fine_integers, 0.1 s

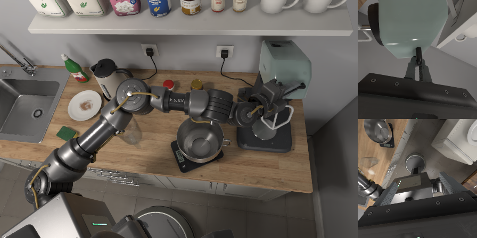R 295 -117 1589, 0 0 -100, 0 -100 0, 110. L 845 23 1341, 98 -13 -15, 17 16 97, 11. Camera 378 -117 1956, 18 41 -89, 79 -60 -12
29524,-11668,158921,31413,18,-9,11000,84519,2320,134115,12496,13087,9184,1092

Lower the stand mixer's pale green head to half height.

29438,-11676,158941,31411,14,10,11000,83579,1307,132552,12440,12724,9544,45
